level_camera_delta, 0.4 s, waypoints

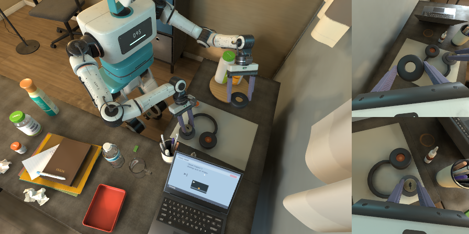R 93 879 472, 25 91 -34, -81 0 -59, 43. L 334 744 564, 6 82 -57, -99 0 -10, 91. Base. Camera 955, 3 85 52, 100 -3 0

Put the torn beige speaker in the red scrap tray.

R486362486500489500497 L500500500500500500491
